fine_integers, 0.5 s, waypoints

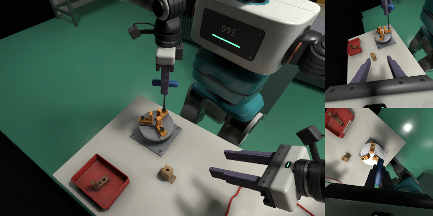R 342 -66 207, 0 0 -100, -75 -66 0, 17. L 412 217 189, 11 -72 -68, -99 -4 -11, 60. Base. Camera 668 251 634, -46 -46 -76, -72 69 2
34193,-6570,20729,-28650,12860,-20,1718,41208,21724,18895,17737,-17784,8774,5978,0,0,0

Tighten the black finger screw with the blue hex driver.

34150,-6586,20720,-18557,25319,-22,15,41215,21715,18895,17736,-17788,8774,5978,-1,-2,0
